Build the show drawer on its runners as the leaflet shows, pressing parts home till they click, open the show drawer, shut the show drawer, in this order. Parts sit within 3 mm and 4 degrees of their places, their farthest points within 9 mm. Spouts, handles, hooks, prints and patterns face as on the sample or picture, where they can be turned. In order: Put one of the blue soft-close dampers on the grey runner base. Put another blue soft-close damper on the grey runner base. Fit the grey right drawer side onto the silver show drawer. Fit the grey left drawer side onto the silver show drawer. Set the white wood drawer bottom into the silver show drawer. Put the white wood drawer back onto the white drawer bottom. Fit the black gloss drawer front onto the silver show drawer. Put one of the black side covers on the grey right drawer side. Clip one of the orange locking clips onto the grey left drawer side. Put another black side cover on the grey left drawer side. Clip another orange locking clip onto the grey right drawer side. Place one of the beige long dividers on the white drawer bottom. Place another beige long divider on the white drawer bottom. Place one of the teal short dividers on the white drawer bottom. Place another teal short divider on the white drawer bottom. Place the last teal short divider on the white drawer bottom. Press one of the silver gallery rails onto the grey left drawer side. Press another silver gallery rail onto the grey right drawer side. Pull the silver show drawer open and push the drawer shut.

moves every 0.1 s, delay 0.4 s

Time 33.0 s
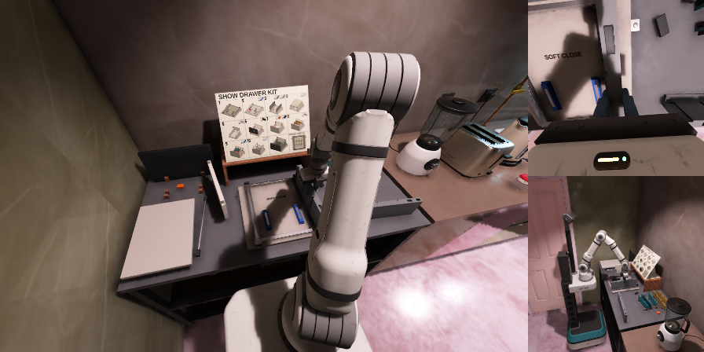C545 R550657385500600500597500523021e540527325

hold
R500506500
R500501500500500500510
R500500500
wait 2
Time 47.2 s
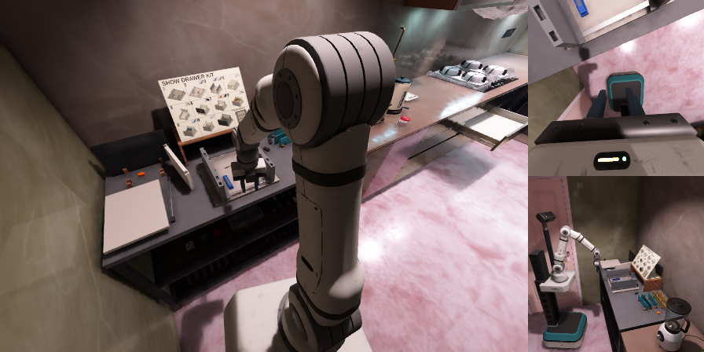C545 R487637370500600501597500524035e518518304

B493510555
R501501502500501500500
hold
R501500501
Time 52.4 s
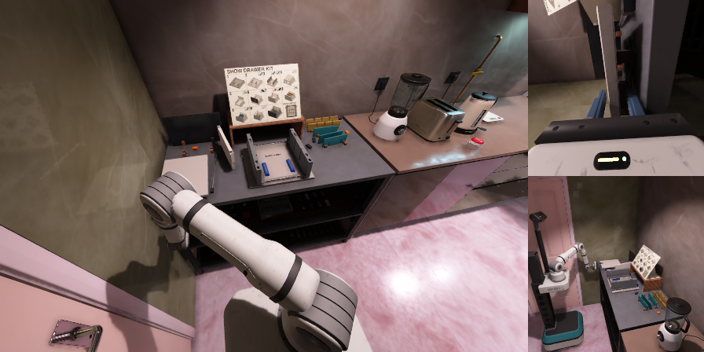C545 R406674394478499597501600501034e447586321

hold
hold
hold
R500492500
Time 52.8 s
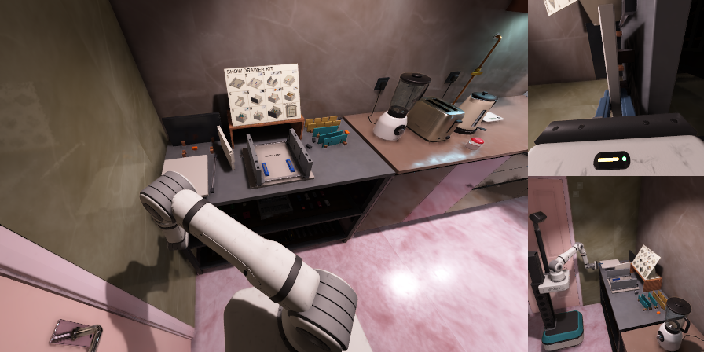C545 R406673394478499597501600501016e447586321

R502480500
R511462502502498500500
R523449504506497501500
R536450508507497502500
R545457510507497502500
R552465511506498502500
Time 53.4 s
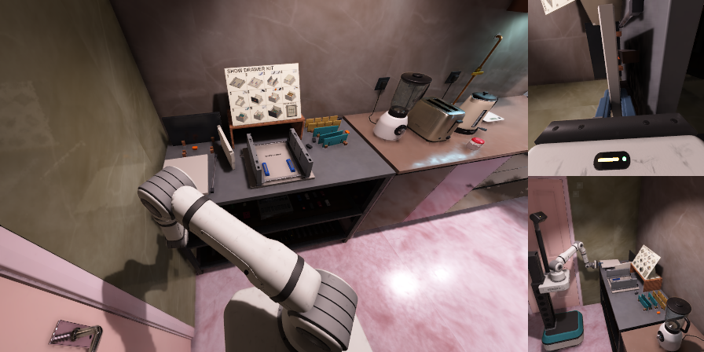C545 R408666394476503597502600498016e451577321

R556471511506499502500
R557476512505500502500
R558480512504500503500
R560483513504501503500
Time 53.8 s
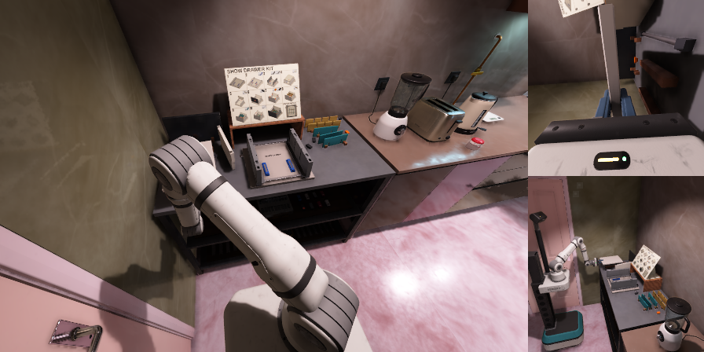C545 R425649398470498595501600502016e464560326

R560485513504502503500
R560488513503503504500
R561489512502503504500
R562491512502503504500
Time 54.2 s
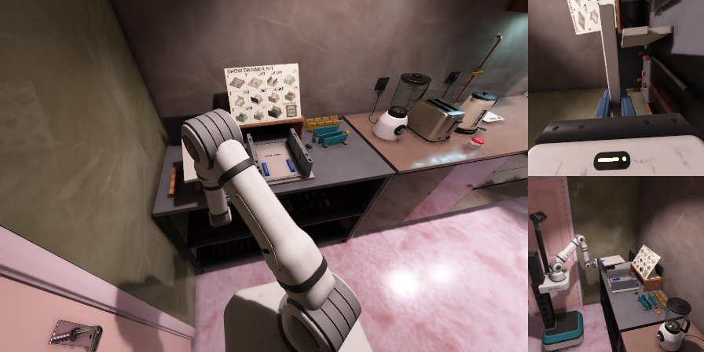C545 R450641404468495595498600504016e480552335

R562492512502503504500
R561493512501504504500
R561493512500504504500
R562494512501504505500
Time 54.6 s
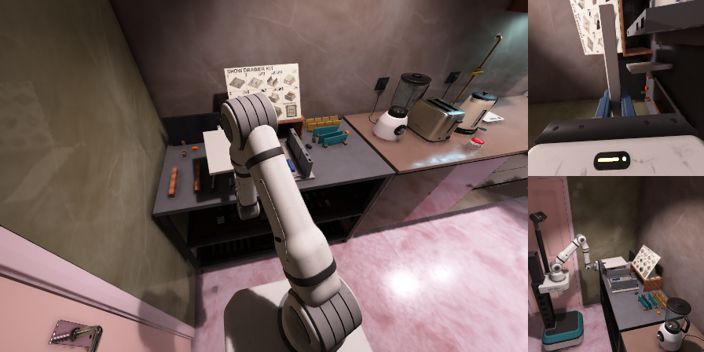C545 R476637409470495595494600503016e499547342

R561497512502505505500
R557501511502505505500
R550504509501503504500
R534508506501501503500
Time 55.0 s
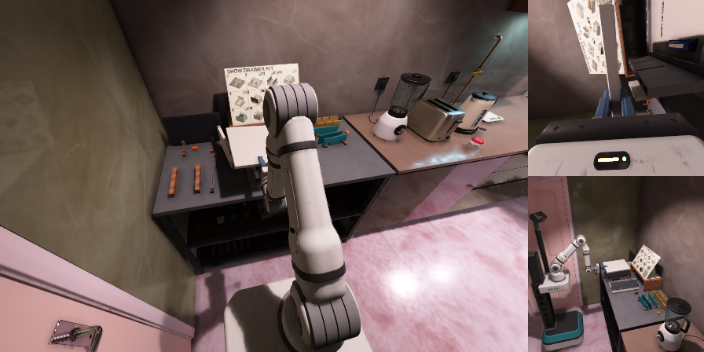C545 R502636415474498596489599499016e519544346

R518510503
R504506501
R500500500
hold
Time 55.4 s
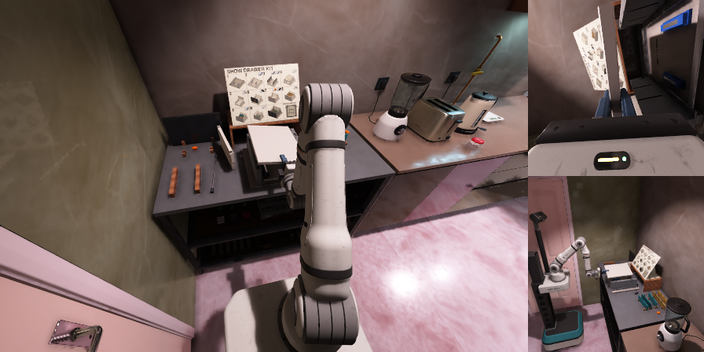C545 R522639419478500598484599497016e535546349

R499497499504500501500
hold
hold
hold
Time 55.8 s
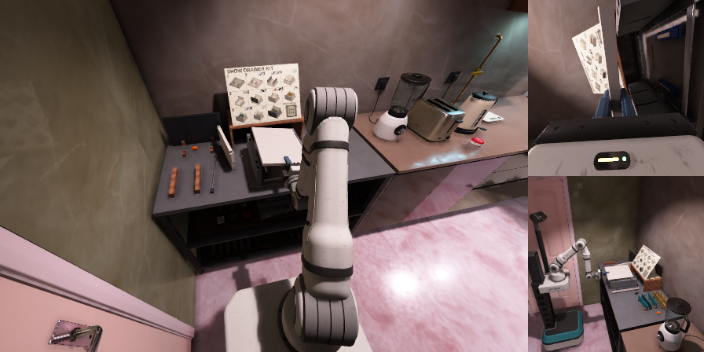C545 R524641419478500598484599497016e536548350

R501497500504499501500
R501502499
R501510497
R501516497
R502519499502500501500
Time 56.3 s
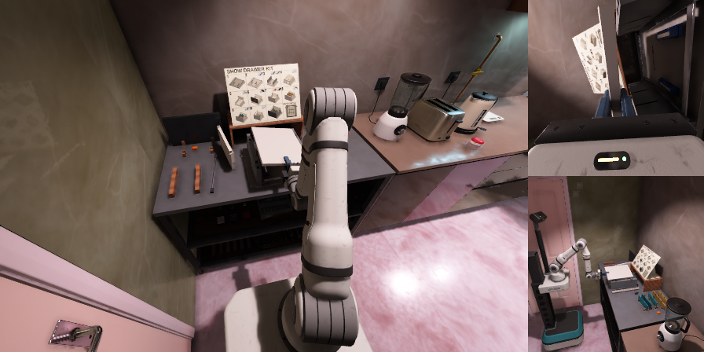C545 R524641419478500598484599497016e536548351

R504520501
R503521500
R501521500504500499500
R500521500504500496500
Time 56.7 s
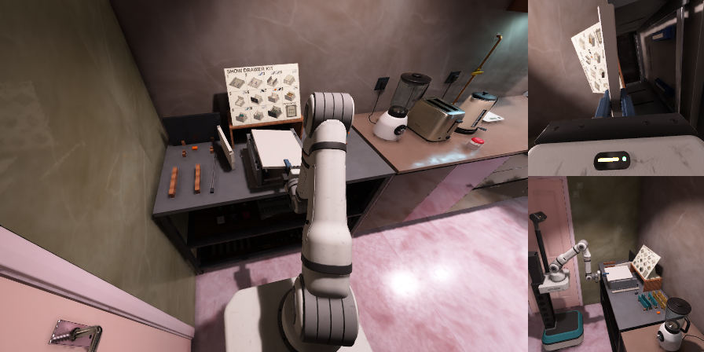C545 R524647419477499597484599497016e537555356

R499521500505500493500
R499521499505501491500
R499520499505501491500
R499519499504500494500
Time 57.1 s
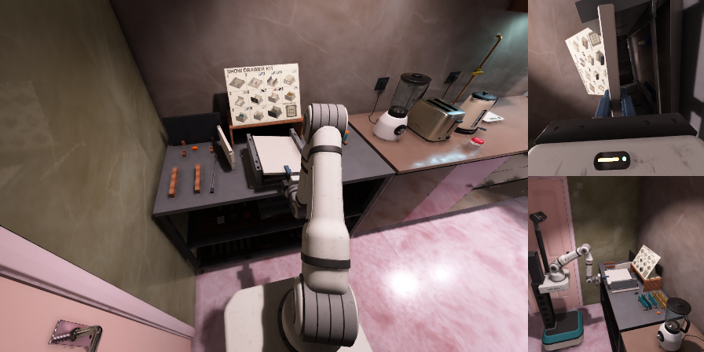C545 R525657419477499597485599497016e538565362

R500516499
R500511500
R500505500504500500500
R500501499
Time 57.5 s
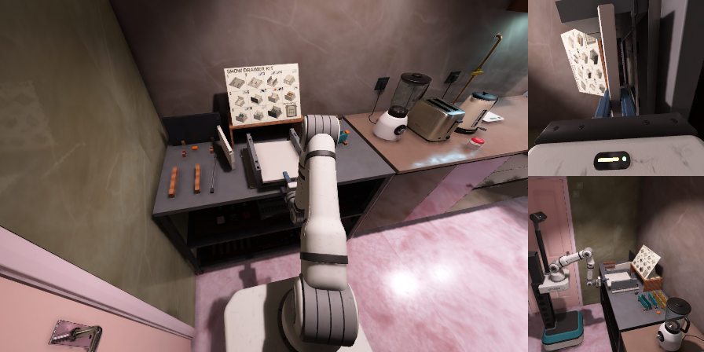C545 R524668419478499597499600500016e538575367

hold
hold
R500499500503500501500
hold
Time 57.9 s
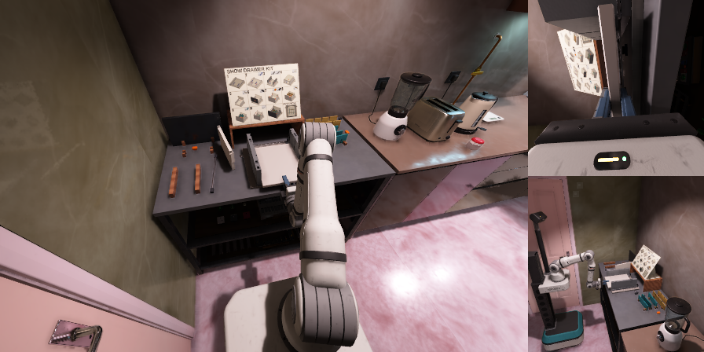C545 R524671419478498597500600502016e538579369

hold
hold
R500500500499500500510
hold
